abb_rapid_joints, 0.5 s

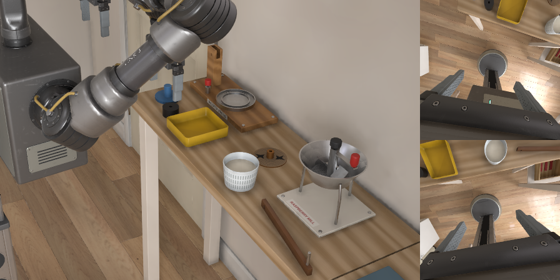R joints 140 28 -97 131 -71 44 -162, 353 -160 328, 0 0 -100, 0 -100 0, 110. L joints 152 23 -93 127 -63 57 -153, 295 115 398, 0 0 -100, 0 -100 0, 110. Torso joints 754. Base. Camera -351 -1415 1114, 47 69 -55, 84 -54 3
T_ROB_R: MoveAbsJ [139.8,27.7,-96.7,130.7,-71.2,43.9,-162.0], vmax, fine, tool0;
T_ROB_R: g_MoveTo 110.0;
T_ROB_L: MoveAbsJ [152.3,22.7,-93.4,127.1,-63.3,57.2,-152.6], vmax, fine, tool0;
T_ROB_L: g_MoveTo 110.0;
Set_torso [754.4];
Set_base [0.0,0.0,0.0];

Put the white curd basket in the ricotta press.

T_ROB_R: MoveAbsJ [139.4,28.0,-97.3,130.1,-71.6,43.5,-163.4], vmax, fine, tool0;
T_ROB_L: MoveAbsJ [152.0,21.9,-94.1,126.1,-63.6,56.9,-153.6], vmax, fine, tool0;
Set_base [16.0,-0.4,-3.3];
